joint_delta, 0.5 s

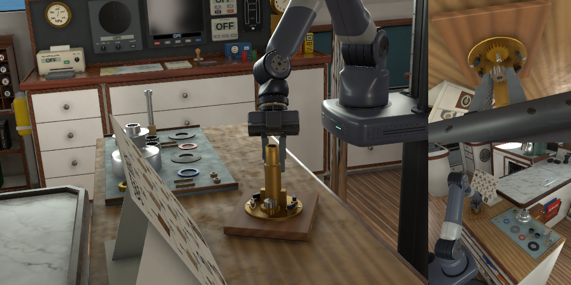R joints -40 49 82 37 28 116, 468 419 959, 14 48 -87, -96 28 0, 22. Torso joints 581. Base. Camera 784 1475 1368, -17 -94 -30, -98 19 -6

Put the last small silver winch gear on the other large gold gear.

R495521497523483476494 B500500500
